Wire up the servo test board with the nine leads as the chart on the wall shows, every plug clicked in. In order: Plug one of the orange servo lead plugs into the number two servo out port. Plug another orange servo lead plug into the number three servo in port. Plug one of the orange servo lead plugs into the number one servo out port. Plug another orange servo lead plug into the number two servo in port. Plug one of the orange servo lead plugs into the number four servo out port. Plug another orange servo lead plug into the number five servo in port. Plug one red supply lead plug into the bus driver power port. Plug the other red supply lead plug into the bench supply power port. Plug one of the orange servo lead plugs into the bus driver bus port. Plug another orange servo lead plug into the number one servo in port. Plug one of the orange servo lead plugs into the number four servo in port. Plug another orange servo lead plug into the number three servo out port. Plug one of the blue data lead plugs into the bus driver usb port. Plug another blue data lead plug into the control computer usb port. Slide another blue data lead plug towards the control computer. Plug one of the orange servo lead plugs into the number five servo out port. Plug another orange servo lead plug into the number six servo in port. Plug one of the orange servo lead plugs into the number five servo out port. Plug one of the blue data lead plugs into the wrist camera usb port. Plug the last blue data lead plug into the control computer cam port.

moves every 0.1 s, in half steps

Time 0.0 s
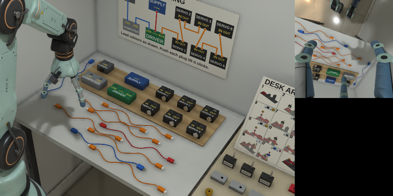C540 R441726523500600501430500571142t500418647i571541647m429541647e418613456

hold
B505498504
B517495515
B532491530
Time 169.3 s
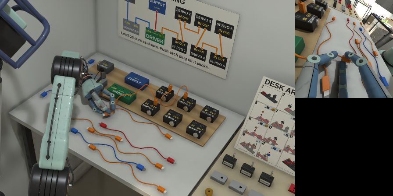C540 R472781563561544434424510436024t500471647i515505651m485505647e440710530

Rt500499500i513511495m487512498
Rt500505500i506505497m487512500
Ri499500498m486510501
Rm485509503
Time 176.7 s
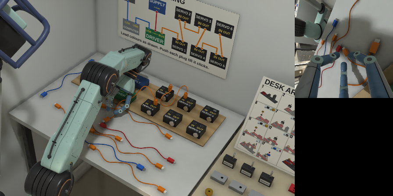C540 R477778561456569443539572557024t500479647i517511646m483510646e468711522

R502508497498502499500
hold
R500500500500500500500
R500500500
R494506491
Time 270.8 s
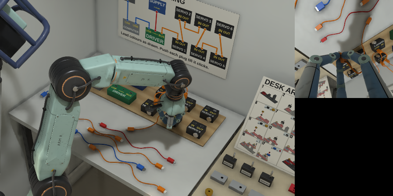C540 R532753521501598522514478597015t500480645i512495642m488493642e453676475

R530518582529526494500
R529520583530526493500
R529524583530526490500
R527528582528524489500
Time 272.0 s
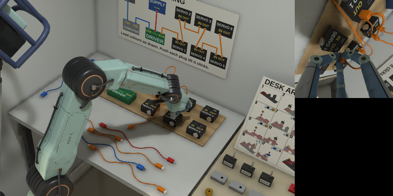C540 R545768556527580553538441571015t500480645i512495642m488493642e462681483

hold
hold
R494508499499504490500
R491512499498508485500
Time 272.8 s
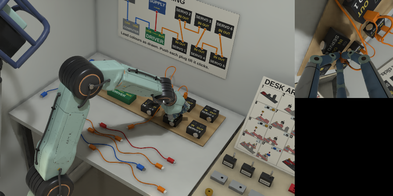C540 R545771556536578551537438569015t500480645i512495642m488493642e460680482

R500510500
R500510500
R500510500
hold
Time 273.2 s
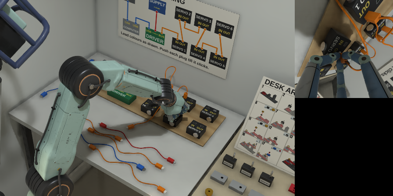C540 R544771556536578551537438569014t500481645i511496643m488494642e460680483

hold
Rt500501500
hold
R502512501
R502518501
R501520503
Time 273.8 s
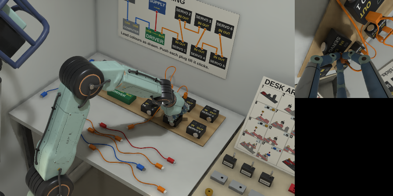C540 R544772556536578551537438569013t500481645i511497642m488494642e460680483

R501522503t500501501
hold
hold
hold
R502510504i478492485m523494485
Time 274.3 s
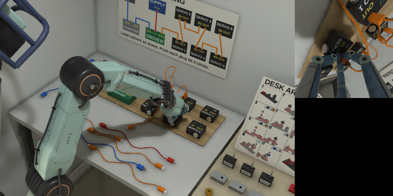C540 R544773556536578551537438569011t500484645i511498643m488495642e460680483

R502506504t500499500i491498496m509499496
R502504504t500499500i501501500m499500500
Rt500497500i502502500m498502500
R499504502
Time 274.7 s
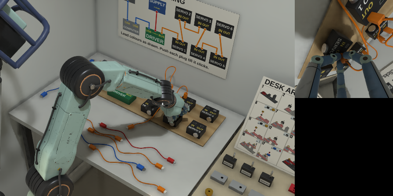C540 R544773556535578551537438569014t500484644i514498643m486496643e460680483

R500502500
R498498496
R494494491
R486490484t500497501
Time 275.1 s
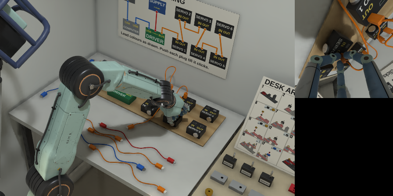C540 R544773555536578551537438569016t500482644i514499643m485497643e459680482

R483484478t500499501
R482470480499502502500t500501500i502503501m498504501
R481456481494504506500t500501501i503507503m497508503
R474452484487510511500t500500501i503508503m497510503
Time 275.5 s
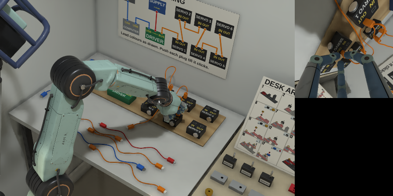C540 R539766551535580550539440569017t500481645i515502644m484500644e453677478

R469452486482516515500t500499501i502507502m498508502
R461458488479518520500i501505501m499506502
R457466490478518521500t500499501i501503501
R454480495475518522500
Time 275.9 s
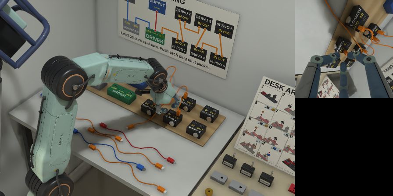C540 R531758547529590533555456571023t500480646i517509646m483509647e449675475

R453490500474516524500
R456500503475516525500
R459508506476516528500
R464514506476514528500
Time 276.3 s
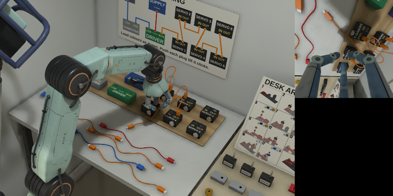C540 R521757547515598514569480569024t500480647i517510647m482510647e452677479

R468516506476512528500
R473518507478510529500
R474522508478510531500
R478524505478512531500
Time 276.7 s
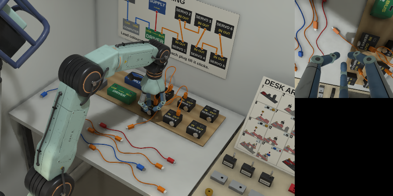C540 R514761548494600497577507564024t500480647i517510647m482510647e460682488

R479524504477512530500
R481524505478510529500
R482526506480510530500
R486526503480510532500
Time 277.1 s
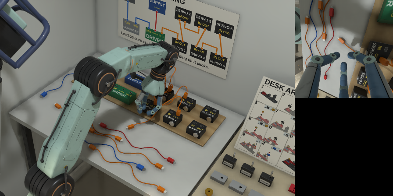C540 R509766548471594482577534554024t500480647i517510647m482510647e469690498

R489526503480510532500
R489528503480510532500
R489528503481510531500
R490528501483510532500
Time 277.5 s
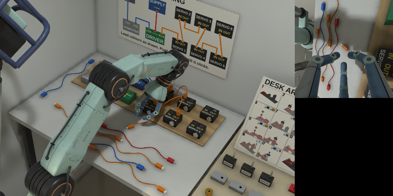C540 R506771549449581473570558542024t500480647i517510647m482510647e479702506

R493528500484510530500
R494530499487506520500
R494530499494502510500
R494518499
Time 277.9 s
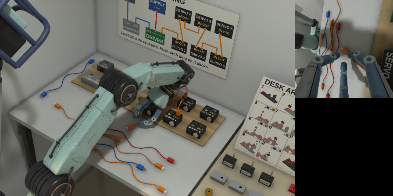C540 R504777549435570469561572533024t500480647i517510647m482510647e485710510

hold
hold
hold
R482514491500504500500
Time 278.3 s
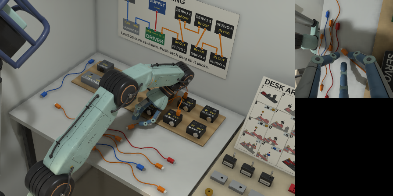C540 R504778548435569469561572533024t500480647i517510647m482510647e485710510

R467524482500506500500
R473524483500504500500
R490522494
R498516499
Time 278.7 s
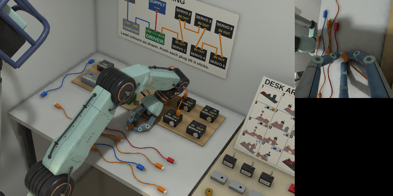C540 R499784546434569470562572531024t500480647i517510647m483509647e483707509

R500508500
Rm499502500
Ri500502500
Rm499503500
Rm499504501
Rt500506500i496500501m503501501
R500504500i496499501m503500501
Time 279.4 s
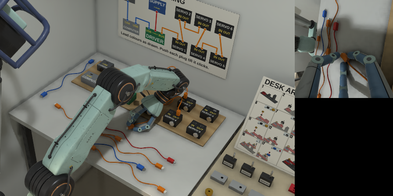C540 R499784546434569471562572531022t500481647i517509646m483508646e483707509

Rt500506500m504500501
R500506500t500506499i495498500m504500500
R500506500t500506499i495498500m505500500
R500508500t500503500i495499500m504500501
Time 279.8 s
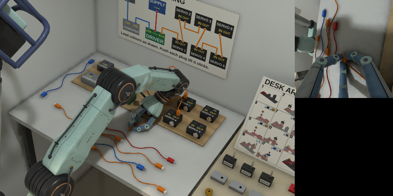C540 R499785546434569471562572531010t500488647i512505647m487505646e483708509

R498510499t500510495i487495493m512496494
R498512499t500520487i476489482m524490483
R498514499t500528480i467485471m532486472
R498516499t500527481i469485473m531486474
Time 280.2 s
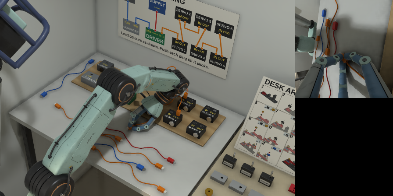C540 R499785546434569470561572531007t500489646i511503645m489503645e483708509

R500518500t500527482
hold
hold
hold
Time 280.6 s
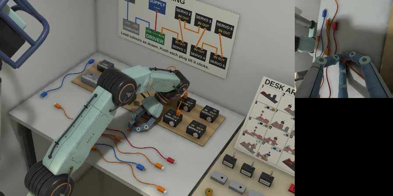C540 R499785546433568470561573531006t500488646i510502645m489502644e484709510

Rt500493499
Rt500488499
Rt500489498
Rt500491499i469493477m530494478
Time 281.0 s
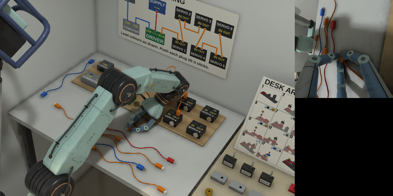C540 R499787546434569470561573531016t500477644i510494642m489494642e484709510

Rt500498501i469496478m530497479
Rt500504502i470497479m530498480
hold
hold
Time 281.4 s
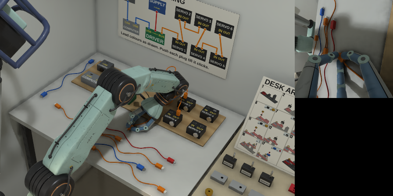C540 R499787546434569470562572531016t500477646i510495643m489495642e484708510

hold
hold
Rt500509496i489505497m511506498
Rt500520491i477498488m522499489
Rt500527485i468492476m531493477
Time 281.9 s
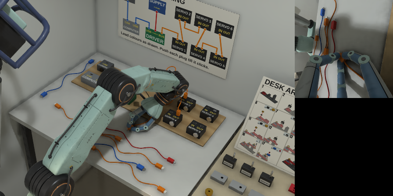C540 R499787546434569470562572531012t500481644i511497644m489496643e484708510

Rt500523487i467490474m532492475
Rt500521488i467490473m532491474
Rt500519490
Ri467490473m533491474
Rt500518491
hold
hold
Ri466491472m533491473
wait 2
Rt500491500m534491473
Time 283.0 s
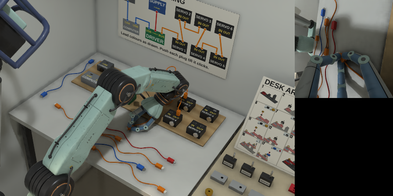C540 R499786546434569470561573531010t500483643i510497644m489497643e484708510

Rt500486500
Rt500487499m534492473
Rt500489499i466494474m534495475
Rt500499500i466496475m533497476
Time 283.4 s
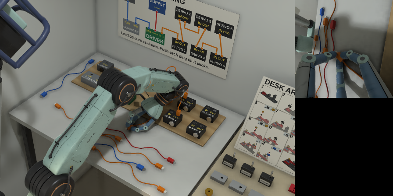C540 R499787546434569470562572531022t500469642i511492642m489492642e484708510

Rt500506501
hold
hold
hold
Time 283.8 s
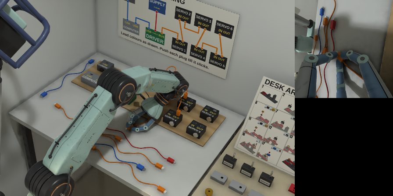C540 R499787546434569471562572531019t500473644i511493642m489493642e484708510

Rt500508499
Rt500513497
Rt500517495
Rt500517494
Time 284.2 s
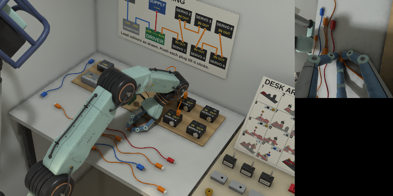C540 R499787546434569471562572531015t500478644i511494643m489494642e484708510

R500490500t500517492m533495475
R500480500t500515491i466493474
R500474500
R500468500
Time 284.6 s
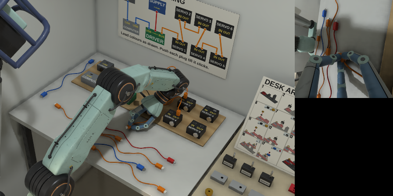C540 R499784546434569471562572531010t500484641i510496644m489496643e483707509

R500464500
R500466500
R500478500
hold
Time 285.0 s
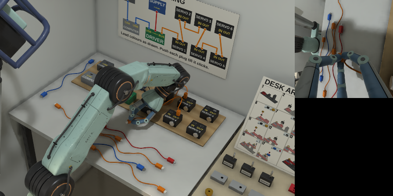C540 R499777546434570471562572531009t500485640i510496644m489496643e482705507

hold
hold
R504470500505510489500
R507442500511520478500
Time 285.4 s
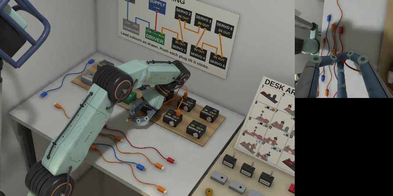C540 R500773546437574476567568530009t500485640i510496644m489496643e480703506

R514430497511524474500
R524434496509524473500
R534438498509524470500
R539442498509524470500
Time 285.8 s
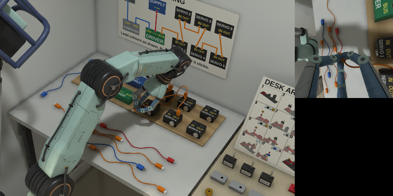C540 R505759546451587492584550520009t500485640i510496644m489496643e473691496

R545448499508524472500
R550452498506524471500
R555458498504524470500
R557462499503524469500
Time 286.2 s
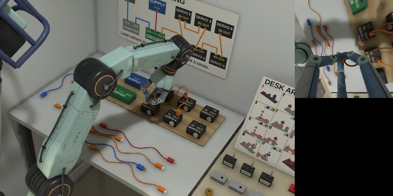C540 R517749545470596503595529505009t500485640i510496644m489496643e469686490

R559472499500524469500
R562476498500522469500
R564482499500522469500
R566488500498524468500
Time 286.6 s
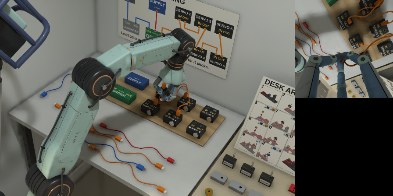C540 R531744545493600506599508488009t500485640i510496644m489496643e468685489

R567496501495524469500
R567502501495524469500
R566512500494524468500
R563520501493522470500
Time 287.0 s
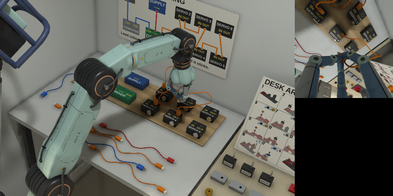C540 R546745545516599501594485470007t500488638i510495643m489496643e469686490

R559530503490522470500
R555540503490524470500t500481508
R546550502488524469500t500472510
R537558501487522471500t500471509
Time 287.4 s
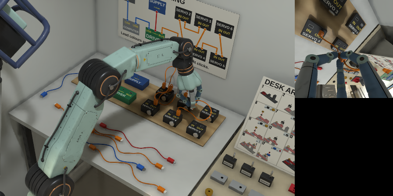C540 R559754545535593488582463457022t500469646i510492642m490493642e472690494

R526564504486522473500t500490503i466497476
R515566502487520476500t500509498m533496476
R508554502491512485500t500515497
R502538501
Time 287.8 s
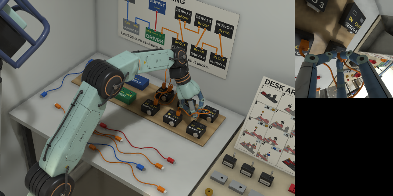C540 R562766545545586477571449451019t500473645i510492642m489493642e474694500

R500520500
hold
R500502500
hold
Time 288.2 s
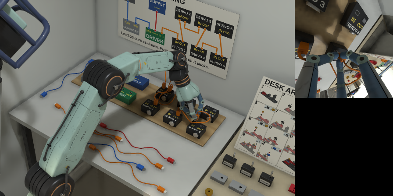C540 R562768545545586477571449451017t500476645i510492642m489493642e474694501

hold
hold
hold
R499504497500508500500
R498508496500516500500
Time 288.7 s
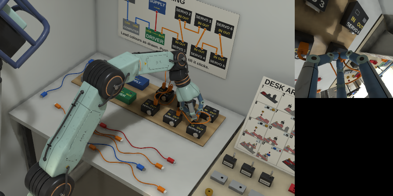C540 R562768545545586476570449449017t500476645i510492642m489493642e474695501

R498510499
R500510500
R498510499
R498510499
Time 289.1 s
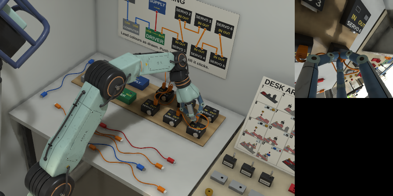C540 R562770544543586474567449446017t500476645i510492642m489493642e475696502

R499510502
R498510503
hold
R499508502
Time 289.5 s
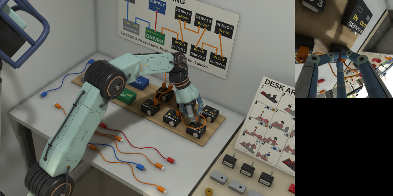C540 R561771544543586474567450446017t500477644i510492642m489494642e475696502

hold
hold
R498512503
R496518502
R496522502
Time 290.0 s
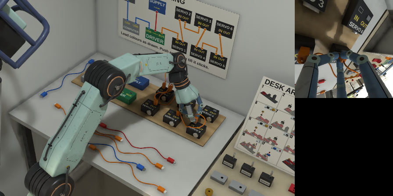C540 R561771545544586474567450446016t500477644i510492642m489494642e475696502

R498522503
R499522502
hold
Rt500501498
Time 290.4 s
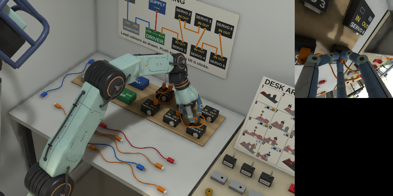C540 R561772545543587475568451445016t500478644i510492643m489494642e475696502

Rt500502496
Rt500502495
R502516501497500501500t500499496
R502516501501500503500t500496499
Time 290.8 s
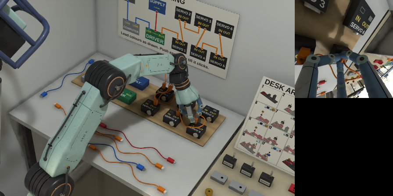C540 R561772545542588475568452445013t500482639i510492643m489494642e476696502

R502514501503500507500t500493503
R500514500505500510500t500496506
R502514501507500511500
R502514501507500511500t500500502
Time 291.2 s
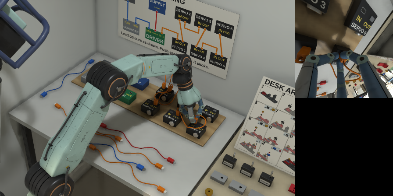C540 R561773545535591480572460443016t500477644i510492642m489494642e477696501

R502518501
R502522501501500503500
hold
hold
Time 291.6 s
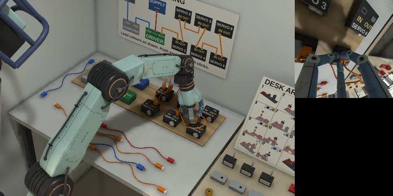C540 R561773545533593482572463442016t500478644i510492642m489494642e478697501

hold
R502512501i481496489m517495490
R502506501i499500500m501500500
R502506501501500503500t500503500i499500500m501500500
R500506500t500506500i499501500
